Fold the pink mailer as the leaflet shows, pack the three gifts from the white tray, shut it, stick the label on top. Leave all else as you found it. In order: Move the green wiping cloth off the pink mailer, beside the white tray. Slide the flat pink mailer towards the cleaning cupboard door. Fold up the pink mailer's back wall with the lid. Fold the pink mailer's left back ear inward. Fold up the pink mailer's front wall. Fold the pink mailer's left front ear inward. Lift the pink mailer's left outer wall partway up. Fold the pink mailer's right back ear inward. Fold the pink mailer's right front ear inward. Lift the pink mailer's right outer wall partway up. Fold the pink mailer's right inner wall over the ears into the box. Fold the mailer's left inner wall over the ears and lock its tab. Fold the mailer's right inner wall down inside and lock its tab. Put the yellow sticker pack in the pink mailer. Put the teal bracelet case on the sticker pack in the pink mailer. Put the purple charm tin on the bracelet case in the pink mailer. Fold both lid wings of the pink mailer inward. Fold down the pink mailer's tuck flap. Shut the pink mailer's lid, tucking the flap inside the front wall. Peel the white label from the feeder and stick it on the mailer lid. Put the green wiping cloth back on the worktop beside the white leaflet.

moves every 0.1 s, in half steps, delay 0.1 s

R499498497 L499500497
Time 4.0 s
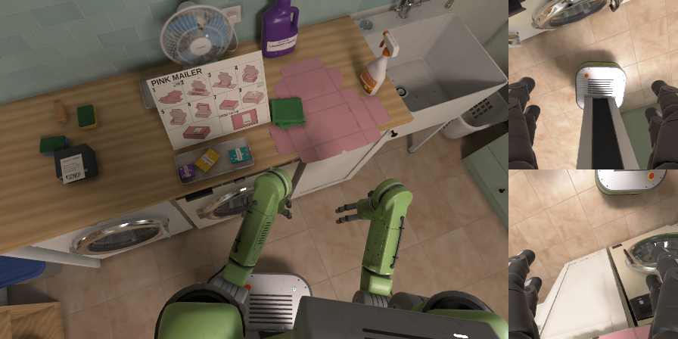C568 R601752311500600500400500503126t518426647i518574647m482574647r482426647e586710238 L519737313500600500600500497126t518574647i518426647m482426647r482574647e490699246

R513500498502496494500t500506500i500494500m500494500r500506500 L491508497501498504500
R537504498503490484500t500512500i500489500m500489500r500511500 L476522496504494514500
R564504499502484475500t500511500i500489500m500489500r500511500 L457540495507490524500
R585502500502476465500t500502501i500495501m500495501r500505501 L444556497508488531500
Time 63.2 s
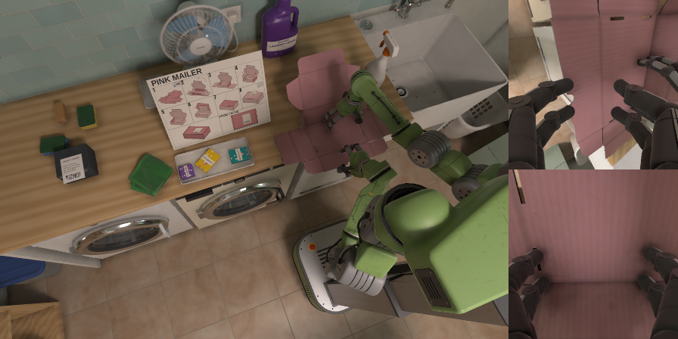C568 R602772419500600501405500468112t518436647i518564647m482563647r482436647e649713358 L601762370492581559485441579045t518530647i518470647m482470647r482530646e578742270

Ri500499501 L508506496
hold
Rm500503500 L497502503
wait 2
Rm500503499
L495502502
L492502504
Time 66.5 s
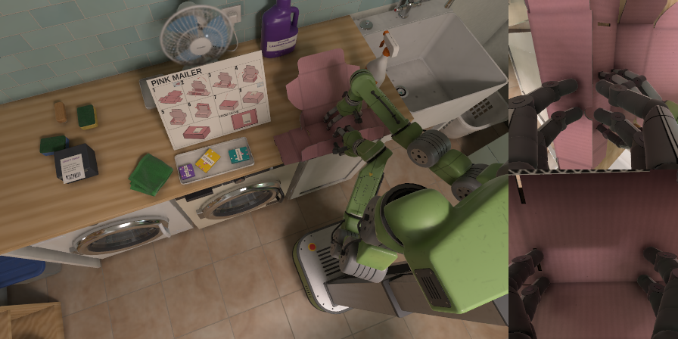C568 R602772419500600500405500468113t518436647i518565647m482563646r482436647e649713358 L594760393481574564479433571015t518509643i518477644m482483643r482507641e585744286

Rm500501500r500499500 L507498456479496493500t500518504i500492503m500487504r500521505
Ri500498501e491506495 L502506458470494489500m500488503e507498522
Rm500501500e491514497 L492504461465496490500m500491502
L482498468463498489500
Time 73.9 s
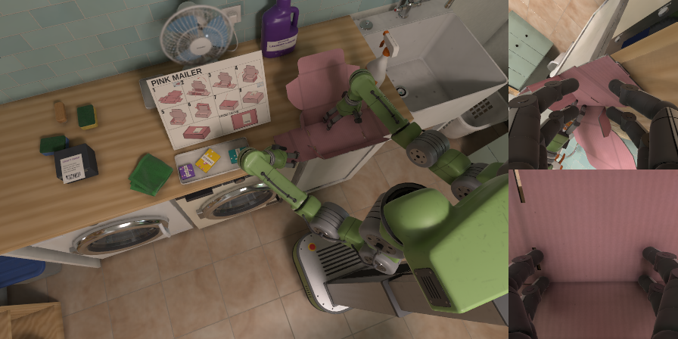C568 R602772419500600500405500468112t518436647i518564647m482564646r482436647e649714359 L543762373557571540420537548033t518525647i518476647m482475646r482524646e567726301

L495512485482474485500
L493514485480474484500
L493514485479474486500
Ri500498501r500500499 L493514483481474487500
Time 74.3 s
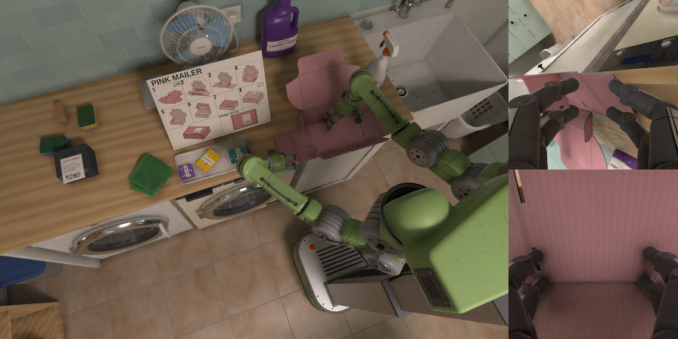C568 R602772419500600500405500468112t518436647i518564647m482564646r482436647e649714359 L542765369557571541418551525033t518525647i518476647m482475646r482524646e568725299

L493514483482476485500
L492514487482476485500
L494524492487482489500
Rm500500501 L498538495493492495500
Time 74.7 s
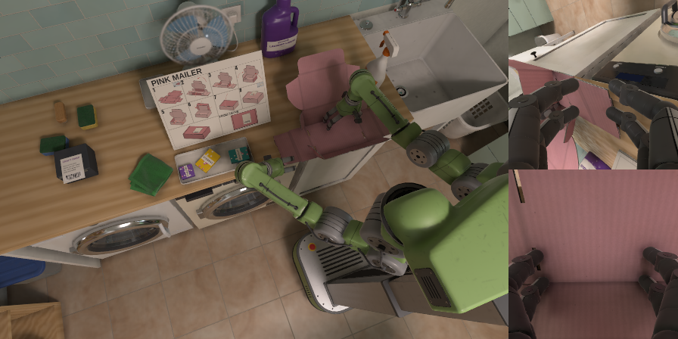C568 R602772419500600500405500468112t518436647i518564646m482564646r482436646e649714358 L540768365557571542421562501033t518525647i518476647m482475646r482524646e569724298

Ri500497502 L500532500
hold
L499502502500498500500
hold
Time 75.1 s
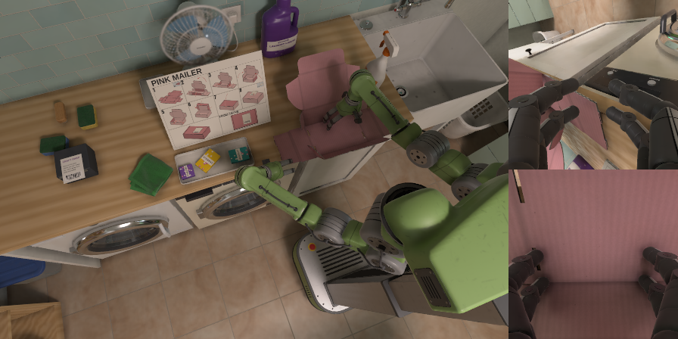C568 R602772419500600501405500468112t518436647i518564646m482564646r482436646e649714358 L540773364557571542423564497033t518525647i518476647m482475646r482524646e569726297

hold
L501512504
Rt501500500i500497502 L508526507
L520524509500502500500
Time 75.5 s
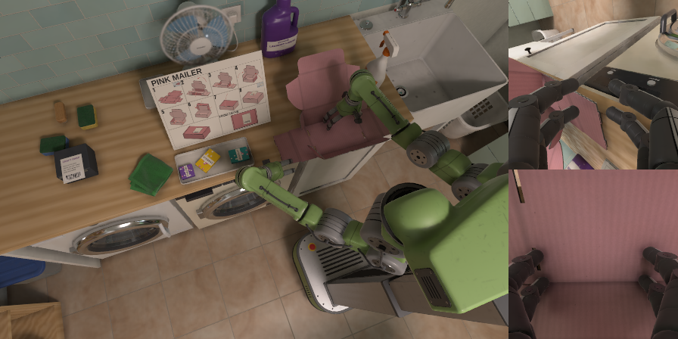C568 R602772419500600501405500468112t518436647i518564646m482564647r482436646e649714358 L540774365556571543423564496033t518525647i518476647m482475646r482524646e570727297

L534510512
L538502513
Rt499500500i500498502 L533500514
L522486510
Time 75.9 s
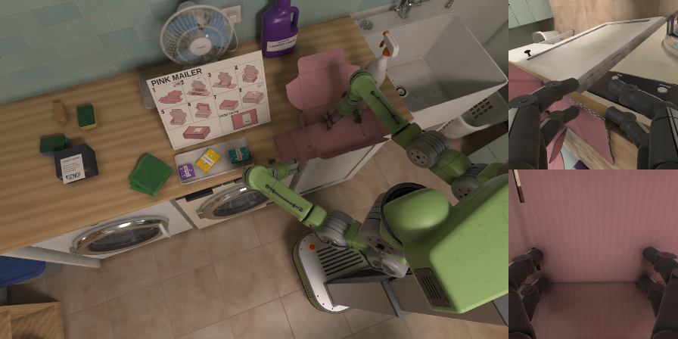C568 R602772419500600501405500468112t519436647i518564646m482564647r482436646e649714358 L547777367556571542423564497033t518525647i518476647m482475646r482524646e574729296

L509464505
Rm500499500 L504448506498500499500
Ri500497502 L507442509
L507444524496500501500
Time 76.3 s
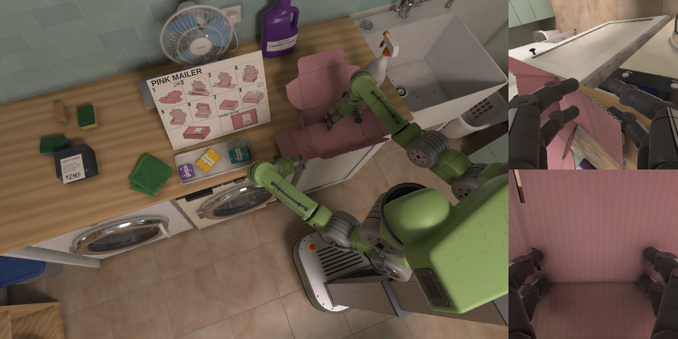C568 R602772419500600500405500468112t518436647i518564647m482564647r482436646e649714358 L550770368556571542423563496033t518525647i518476647m482475646r482525646e576726295

L504450542495498502500
L501454562494498506500r500499500
L499458576493498508500r500498500
L506458580493496508500e474486550
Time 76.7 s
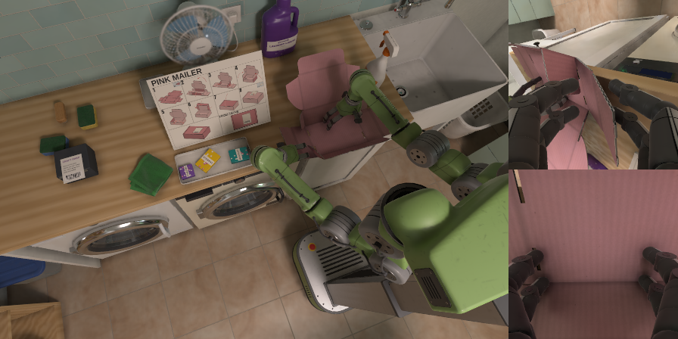C568 R602772419500600500405500468112t518436647i518564647m482564646r482436646e649714359 L552758376554574540421561493033t518525647i518476647m482475646r482526647e573722299

L516458576492496510500e484484545
L535456563493496513500r500497500e501482534
L556454545493496513500e517484519
L573462534495496513500r500496499e526492509
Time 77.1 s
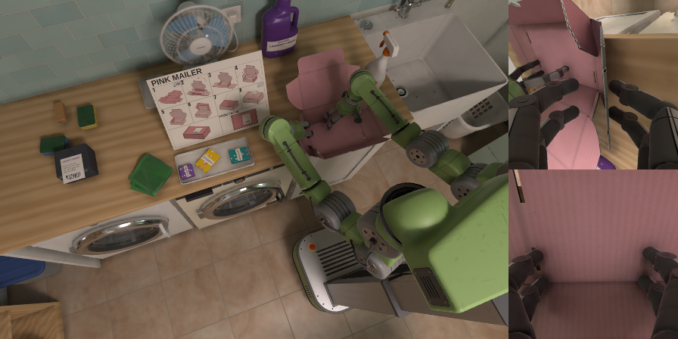C568 R602772419500600500405500468112t518436647i518564647m482564646r482436646e649714358 L555749392547581537417554487033t518525647i518476647m482475646r482526647e570718309

L579472530496496511500e528496506
L574482526497498508500r500496499
Rm500499501 L566492523499500504500
L555502519
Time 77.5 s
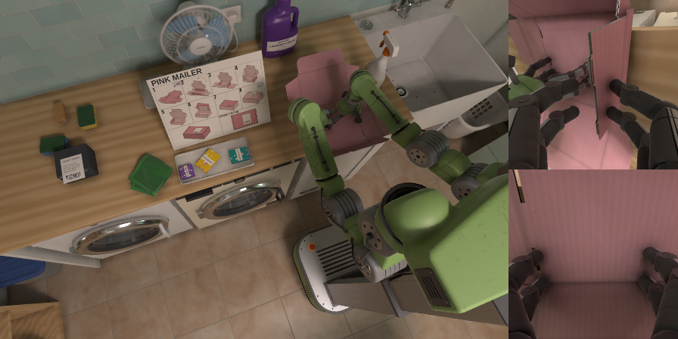C568 R602772419500600500405500468112t518436647i518564647m482564646r482436646e649714359 L572742398538586535413546483034t518526647i518476647m482475646r482524647e575716310

L543506517
L509504505500500500500t500497499r500501500
L469500491499500502500t500496499r500502500
R502518494 L433502481499498504500
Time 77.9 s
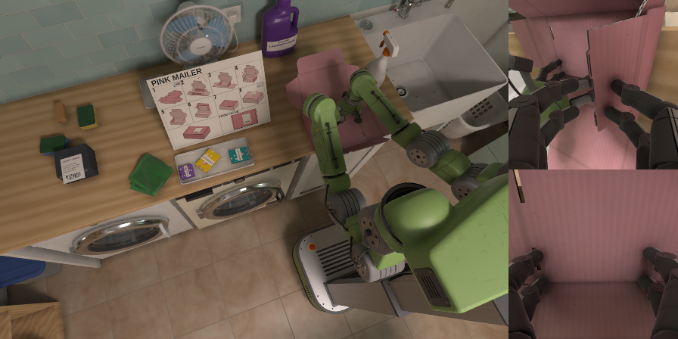C568 R602772419500600500405500468112t518436647i518564647m482564647r482436646e649714358 L580743401537586534412545483035t518526647i518476647m482475646r482522646e578717311

R502502494t500501500r500503500 L410508473498498506500
R511482493506498494500t500507500i500493500m500493500r500508500 L402520470498498506500t500499500
R525462496509494503500t500512500i500490500m500489500r500513501 L406530467
R540442499512490515500i500491499m500490500r500514501 L426530470t500501500
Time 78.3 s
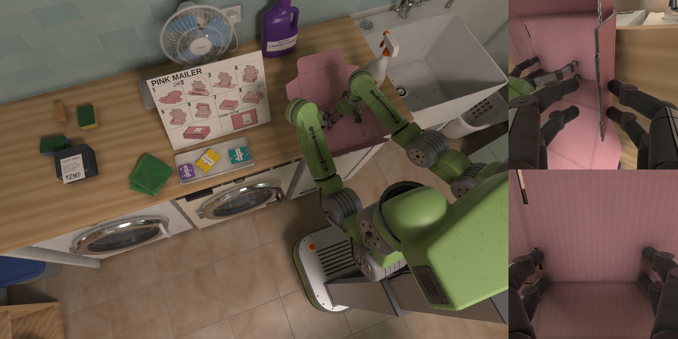C568 R603771419502600501405502468108t518438647i518562648m482562647r482439646e650714357 L562745396534588534411542481031t518523646i518476647m482475646r482524646e574716310

R553434500513486524500t500507500i500490499m500489499r500513500 L449524476501500503500t500502500i500499500m500499500r500501500
R556446505513484528500t500504500i500490500m500489500r500512500 L464500481t500508500i500493500m500494500r500507500
R551466512515484529500t500504500i500489500m500489500r500512500 L469472487t500513500i500488500m500488500r500512500
R543486517516484527500t500506500i500488500m500488500r500512500 L484444503t500516500i500484500m500484500r500516500
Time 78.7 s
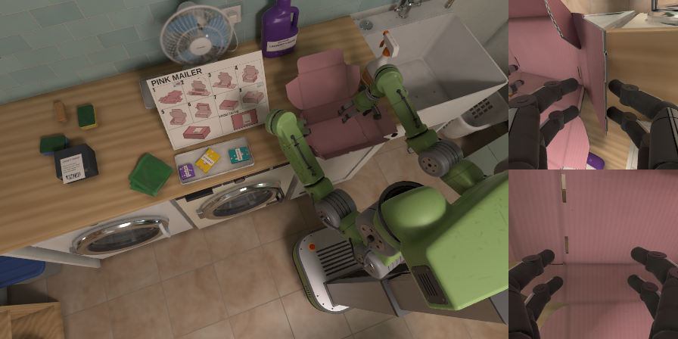C568 R612758419485598510410490458084t518449647i518549647m482549646r482455647e661716349 L549749391534588534411541482036t518526646i518474647m482474646r482526646e570717309

R537498522516484527500t500508500i500488500m500488500r500512500 L505426517t500517500i500482500m500482500r500518500
R536502523518484528500t500509500i500488500m500488500r500505500 L538438530495498509500t500515500i500484500m500484500r500516500
R538502520518486528500t500508500i500489500m500490500r500505500 L571470538491494520500t500509500r500510500
R540502518518486528500t500511500i500495500m500495500r500504500 L593496543488494528500
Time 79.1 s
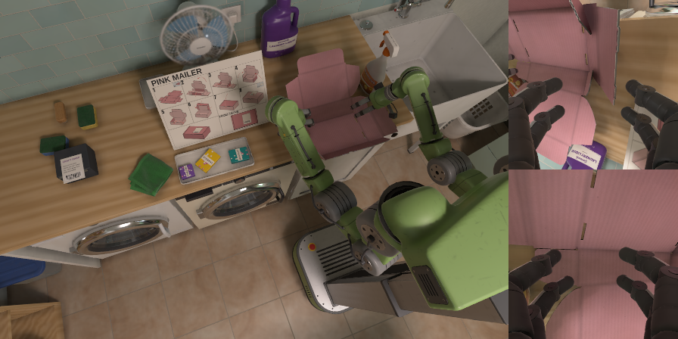C568 R620756424463591519419478446061t518458647i518535647m482535647r482468647e670722344 L550736394531589533410539480076t518546646i518455647m482455647r482546647e569709313

R540502520520486528500t500509500r500502500e514512490 L597510543487492531500e545512535
R538504520522486527500t500514497i500479494m500479494r500521494 L595526544487492531500
R538504520522488527500t500502500i500498500m500498500r500501500 L589540542490494528500
R535504521522488527500t500501501 L570558535493496521500
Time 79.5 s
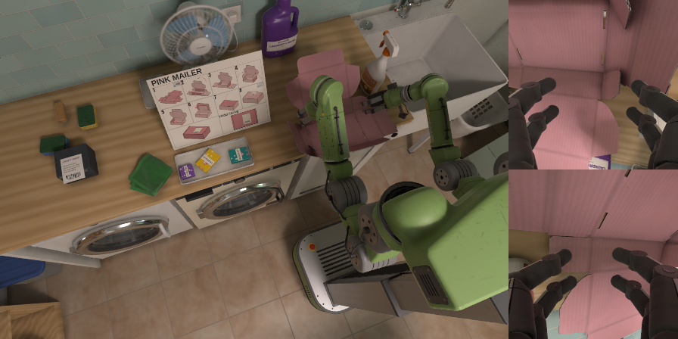C568 R628757429443578526431471434039t518471646i518526646m482526646r482475646e675727339 L569738403508597525405515472084t518550646i518450647m482450647r482550647e579711320

R533504520523488525500 L548578525495496515500
R531506520523490525500 L534592518497498508500
R529506519524492523500m500502500r500498500 L525596513499498504500
R513518517519494517500t500499500i500502500m500503500r500498500 L516584508501500503500
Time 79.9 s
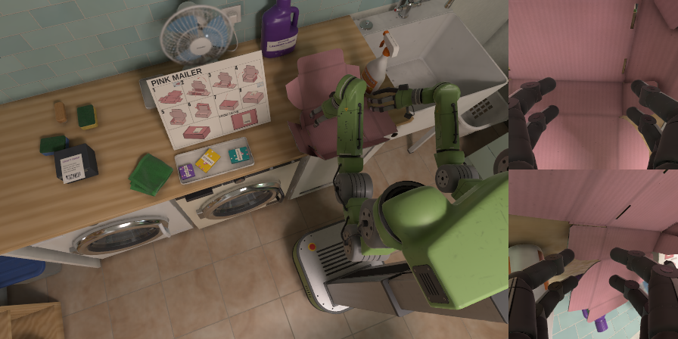C568 R635757434426560531443470423040t518472647i518527647m482527647r482473647e679731338 L582754410495598520405501469084t518550646i518450647m482450647r482550647e585716324

R490538518509496510500m500502500r500498500 L509566505502500501500
R478544515 L502548501
R475540510502500501500 L498532499
R482524504 L499520497
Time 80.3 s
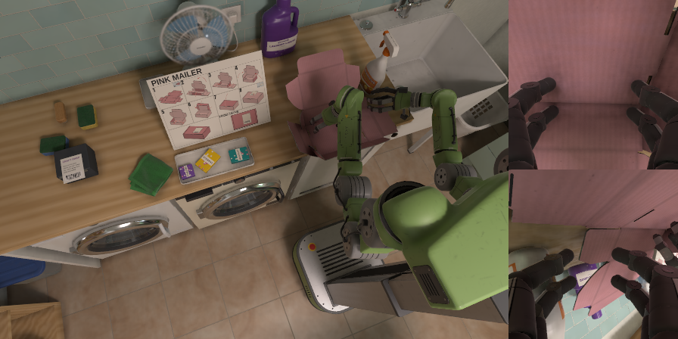C568 R634764439420550533449472419042t518471647i518529647m482529647r482471647e680734341 L584769412493598519405500469084t518550646i518450647m482450647r482550647e586722324

R494508500 L499516496
L499522496499500502500
L498526495
L498528495
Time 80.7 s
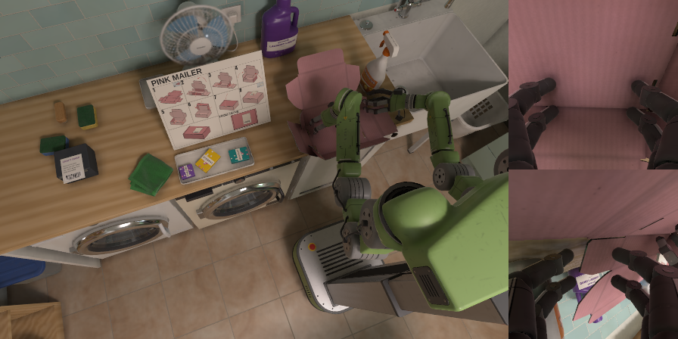C568 R632767439420550534449473419042t518471647i518529647m482529647r482471647e679734341 L584771412494598521405501469085t518551646i518450646m482450647r482550647e586723324

R497502501
hold
Lt500499501i500498502
hold
